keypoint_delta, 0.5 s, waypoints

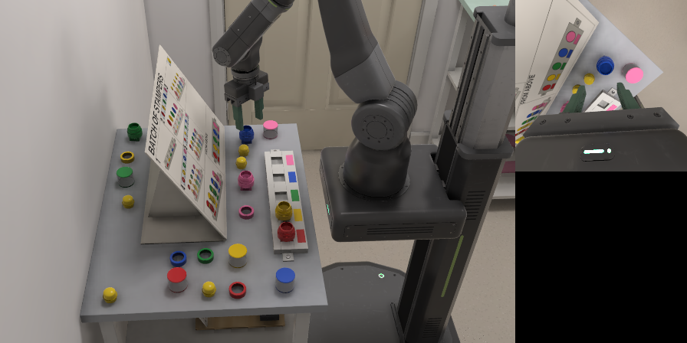R -18 924 1260, 6 100 -7, 72 1 70, 58. Base. Camera 1013, 0 66 75, 100 0 0

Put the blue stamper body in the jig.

R493518523497501503499501501 B500500500
